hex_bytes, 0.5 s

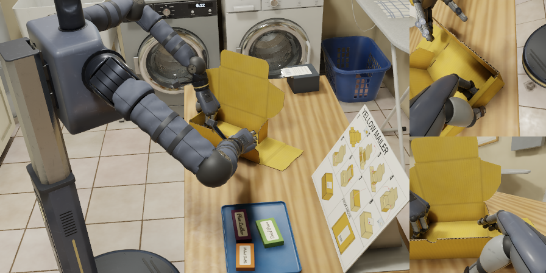R 35 1022 1520, -26 69 67, 81 -22 54, 96, tips 15 -11 124, 21 103 125, 4 104 126, -12 105 122, -27 103 103. L -79 1053 1716, -21 94 27, -58 -34 74, 5, tips 18 -43 123, 23 -64 124, 6 -62 123, -10 -44 58, -22 -42 52. Base. Camera 1084, -4 55 84, 100 7 0

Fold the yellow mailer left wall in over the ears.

80080080080080080000080080080080080080080080080080080080080080080080083F74991380880DFFF7D79098A381276083C8047798448008007ED800800800800800800
